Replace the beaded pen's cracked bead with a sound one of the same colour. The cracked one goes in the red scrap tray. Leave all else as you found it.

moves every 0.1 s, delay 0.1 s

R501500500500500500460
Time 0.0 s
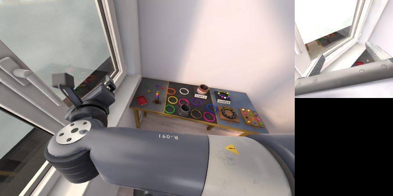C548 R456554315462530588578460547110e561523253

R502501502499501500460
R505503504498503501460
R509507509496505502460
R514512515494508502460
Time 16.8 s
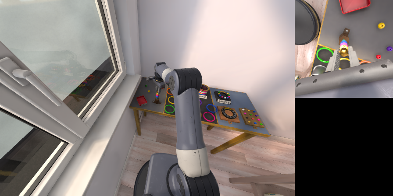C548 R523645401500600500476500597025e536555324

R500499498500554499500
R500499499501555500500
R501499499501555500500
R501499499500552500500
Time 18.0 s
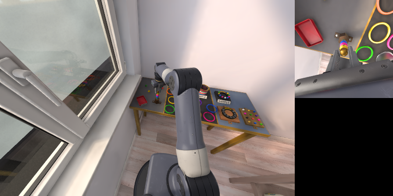C548 R523645401500600500594500534018e536554324

hold
R501499499500497500500
R501499499500486500495
R501499499500472500500
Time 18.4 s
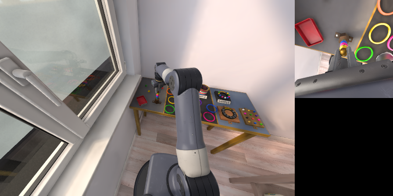C548 R523645401500600500590500543018e536554324

R501499499500459500500
R501499499500451500500
R501499499500447500500
R501499499500445500500
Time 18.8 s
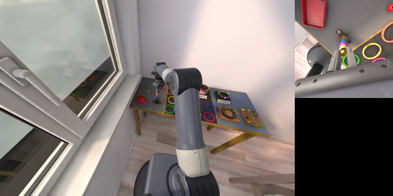C548 R523645401500600500550500587017e536555324

R501499499500445500500
R500499499500446500500
R500499499500447500500
R501499499499446500500
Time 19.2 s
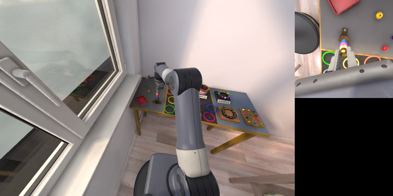C548 R523645401500600500461500592017e536554324

R501499499499445501500
R501499498499447501500
R501499498500445500500
R500499498499445500500
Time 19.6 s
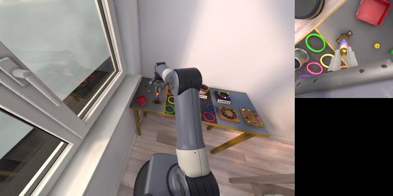C548 R523645401500600501405500533017e536554323

R501499498499446500500
R501499499499445500500
R501499499499446500500
R501499498499446500500
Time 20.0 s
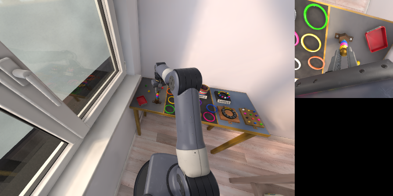C548 R523645401500600500412500453017e536555324

R501499498500445500500
R501499498500446500500
R501499499499445500500
R501499499499445500500
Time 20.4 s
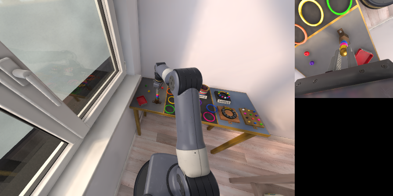C548 R523645401500600500476500403017e536554324

R501499498499446500500
R501499498499446500500
R501499498499445500500
R501499498499445500500
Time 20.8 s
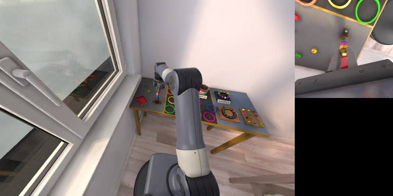C548 R523645401500600501546501411017e536554324

R501499498499446500500
R501499499499448500500
R501499499499454500500
R501499498500464500500
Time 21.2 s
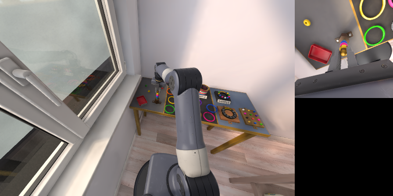C548 R523645401500600500596500471017e536554324

R501499498500480500500
hold
hold
R501499499500500500510
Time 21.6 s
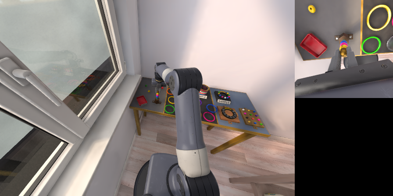C548 R523645401500600500600500496017e536554323

R501499499500500500508
hold
hold
R500499499500503500500
R501499499500514500500
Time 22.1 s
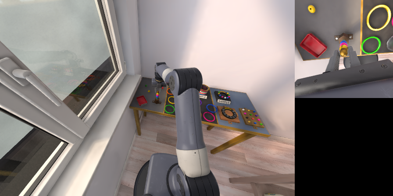C548 R523645401500600500600500495025e536554324

R501499499500527499500
R501499499500541499500
R500499498500550500500
R501499498501553500500
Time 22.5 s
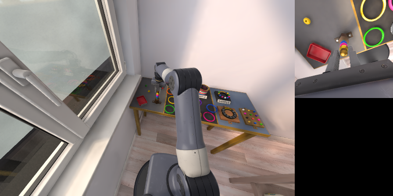C548 R523645401500600500586500449025e536555324

R501499499501555500500
R500499499500555500500
R500499499500554500500
R501499499500554499500
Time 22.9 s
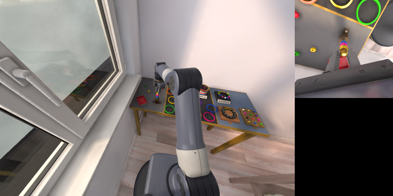C548 R523645401500600500521500402025e536555324

R501499499500554499500
R500499499501555500500
R500499498501555500500
R501498498500554500500
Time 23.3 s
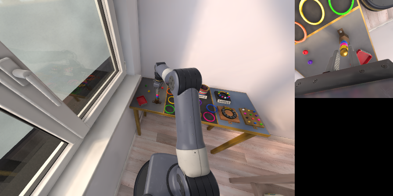C548 R523645401500600500450500413025e536555324

R501498499500555500500
R501499499500555499500
R501499499500553499500
R500499499501555500500
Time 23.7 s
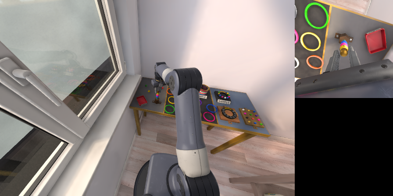C548 R523645401500600500401500488025e536555324

R501499499501554500500
R501499499500555500500
R501499499500554500500
R501499499501554499500
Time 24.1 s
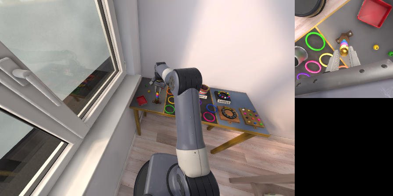C548 R523645401500600500418500557025e536555324

R500499498501554499500
R500499498501555500500
R501499499501554500500
R501498500500554500500
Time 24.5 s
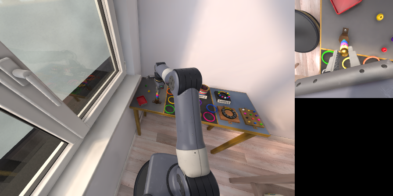C548 R523645401500600500497500600025e536554324

R500498499500554500500
R501499499501555499500
R501499498501553499500
R500499499500545500500
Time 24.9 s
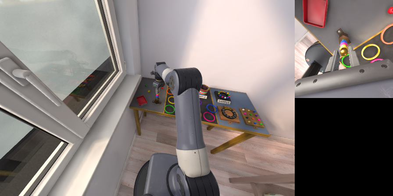C548 R523645401500600500571500571025e536554323

R500499499500535500500
R501499499500520500500
hold
hold
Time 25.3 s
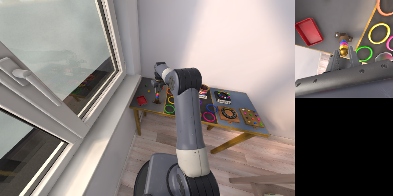C548 R523645401500600500594500534025e536555324

R501499499501500500488
hold
hold
R500499499
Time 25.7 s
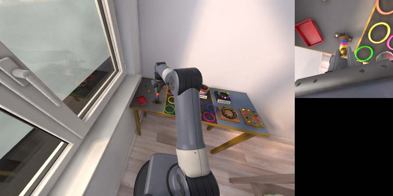C548 R523645401500600500594500534018e536554323

R500499499500497500500
R500499499500486500495
R501499499500473500500
R501499499499459501500
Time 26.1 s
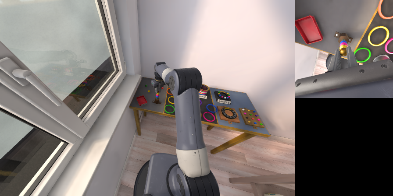C548 R523645401500600500585499553018e536554324

R501499499499450501500
R500499498500447501500
R500499498500446500500
R500499498499446500500
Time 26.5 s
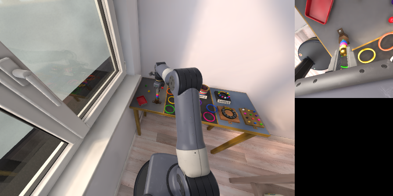C548 R523645401500600501522499598018e536554323

R501499498499445500500
R501499498499445501500
R501499498499446500500
R501499498499446500500
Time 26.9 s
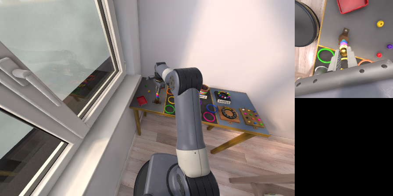C548 R523645401500600501442499581018e536554323

R501499498499446500500
R501499498499446500500
R501499498499445499500
R501500499499446499500
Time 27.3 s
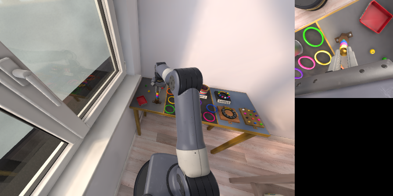C548 R523645401499600501401499513018e536554323

R501500499499445500500
R502500499499445500500
R501500499500446500500
R501500498500446500500
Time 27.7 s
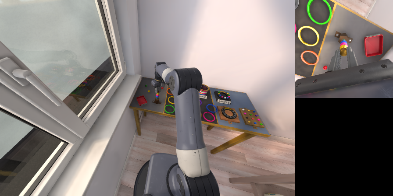C548 R523645401499600500424499435018e536554324

R501500499500446500500
R501500499500446500500
R501500499500445500500
R501500499500446500500
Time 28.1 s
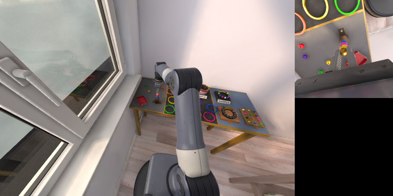C548 R523645401499600500485500401018e536554324

R501500499500445500500
R501500499500445500500
R501500499500445500500
R500500499500446500500
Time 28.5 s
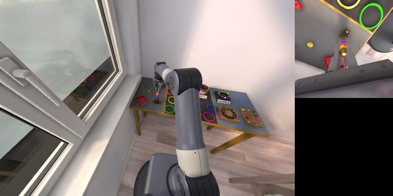C548 R523645401500600500570500429018e536555324

R500500499500446501500
R501500498500455501500
R501500499500466500500
R501500499500481500500
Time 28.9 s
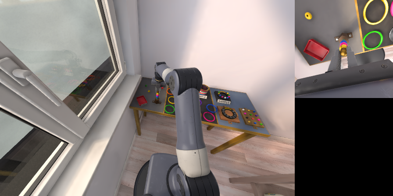C548 R523645401500600500599500489018e536554324

R500500499500493500500
hold
hold
R501500499500500500510
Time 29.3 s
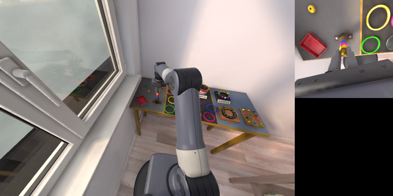C548 R523645401500600500600500496018e536554324

R501500499500501500507
hold
hold
R500498499500502500500
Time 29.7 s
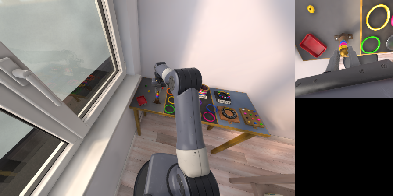C548 R523645401500600500600500495025e536555324

R500499499500513500500
R501499499501527500500
R501499499501541500500
R501499498500551500500
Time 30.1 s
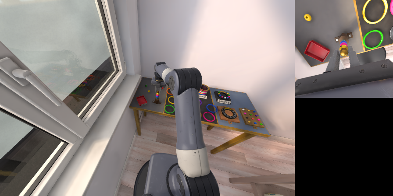C548 R523645401500600500591500458025e536554324

R500499499500553500500
R500499499501554500500
R501499499501554499500
R501499499500555499500
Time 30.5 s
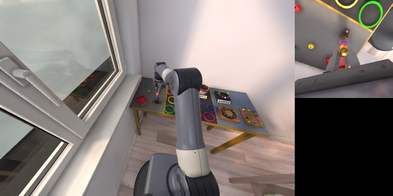C548 R523645401500600500530500405025e536554324

R500499499500554500500
R500499498501555500500
R501499498501554500500
R501499499500553500500
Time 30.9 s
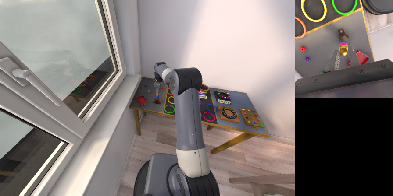C548 R523645401500600500451500413025e536554323

R501499500500554500500
R501499499500555499500
R501499498501554499500
R500499499501555500500
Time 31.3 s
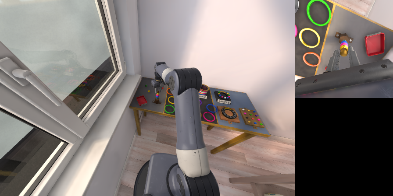C548 R523645401500600500403500477025e536554324

R500499499501555500500
R501499499500555500500
R501499499500555500500
R501499499501554500500
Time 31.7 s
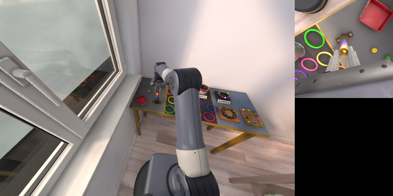C548 R523645401500600500417500556025e536555324

R500499498501554500500
R500498499500555500500
R501499499500554499500
R501499499500553499500
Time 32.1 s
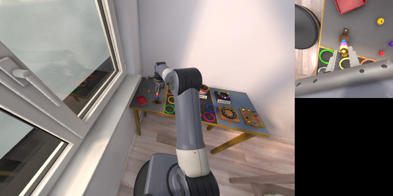C548 R523645401500600500476500597025e536554324

R500499498501554500500
R501499499501555500500
R501499499501554500500
R501499499500552499500
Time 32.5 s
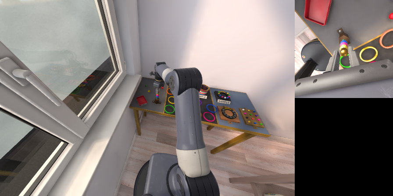C548 R523645401500600500563500578025e536554324

R500499499500545499500
R500499499501534500500
R501499498501520500500
hold
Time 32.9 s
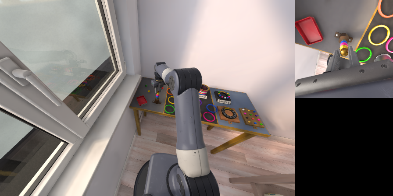C548 R523645401500600500593500537025e536554324

hold
R500499499500500500489
hold
hold
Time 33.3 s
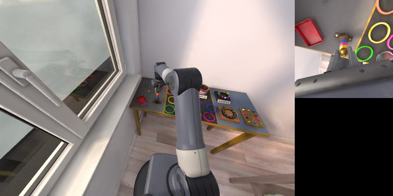C548 R523645401500600500594500534018e536554324

R501499499
R501499499500497500500
R501499499500486500495
R501499499500472501500
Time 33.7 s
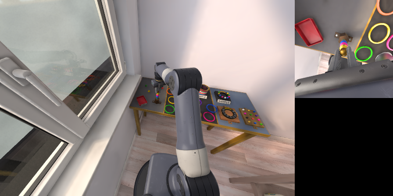C548 R523645401500600500592500539018e536554324

R501499499500459501500
R501499499500451500500
R500499499500447500500
R500498499499446501500
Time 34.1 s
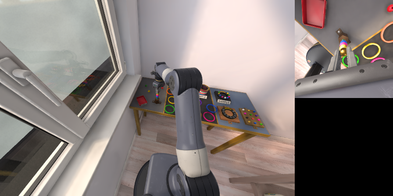C548 R523645401500600500540500591018e536554324

R501498499499446501500
R501499499500446500500
R501499498500446500500
R500499498500445501500
